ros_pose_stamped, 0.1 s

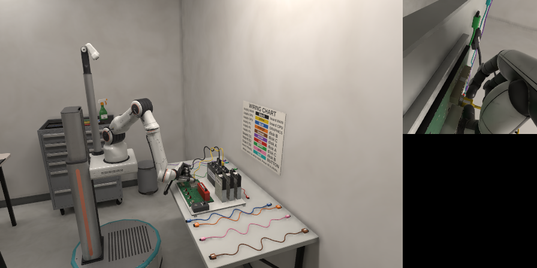R 538 -227 40, 92 0 -40, 0 100 1, 3, tips 24 49 154, 29 83 158, 9 64 90, -14 61 80, -31 59 74. Base. Camera 62 -1672 814, 33 90 -29, 94 -35 -1
pose: {position: {x: 0.5382, y: -0.2275, z: 0.0401}, orientation: {x: 0.005, y: 0.838, z: 0.004, w: 0.546}}
gripper: {position: 0.0031}
thumb: {thumb_x: 0.0243, thumb_y: 0.0490, thumb_z: 0.1542}
index: {index_x: 0.0293, index_y: 0.0831, index_z: 0.1576}
middle: {middle_x: 0.0095, middle_y: 0.0637, middle_z: 0.0905}
ring: {ring_x: -0.0140, ring_y: 0.0610, ring_z: 0.0804}
little: {little_x: -0.0313, little_y: 0.0587, little_z: 0.0735}
base: {forward: 0.0000, left: 0.0000, turn_left: 0.000}

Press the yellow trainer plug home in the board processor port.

pose: {position: {x: 0.5386, y: -0.2285, z: 0.0386}, orientation: {x: 0.004, y: 0.838, z: 0.003, w: 0.546}}
gripper: {position: 0.0026}
thumb: {thumb_x: 0.0231, thumb_y: 0.0474, thumb_z: 0.1542}
index: {index_x: 0.0263, index_y: 0.0832, index_z: 0.1571}
middle: {middle_x: 0.0095, middle_y: 0.0632, middle_z: 0.0912}
ring: {ring_x: -0.0140, ring_y: 0.0600, ring_z: 0.0815}
little: {little_x: -0.0309, little_y: 0.0587, little_z: 0.0736}
base: {forward: -0.0002, left: 0.0000, turn_left: 0.000}
